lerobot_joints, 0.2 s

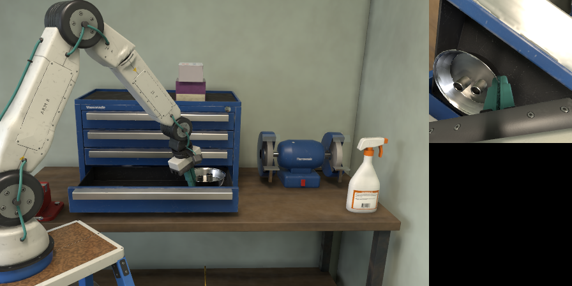R joints 95 21 118 4 21 -99, 193 -606 61, 0 -33 -94, 0 94 -33, 3. Camera -684 276 549, 64 -72 -27, -75 -67 2
{"j1.pos": 94.8, "j2.pos": 20.9, "j3.pos": 118.4, "j4.pos": 4.5, "j5.pos": 21.4, "j6.pos": -99.0, "grip.pos": 2}

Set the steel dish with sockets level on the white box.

{"j1.pos": 96.6, "j2.pos": 16.5, "j3.pos": 120.3, "j4.pos": 5.5, "j5.pos": 23.7, "j6.pos": -101.5, "grip.pos": 0}
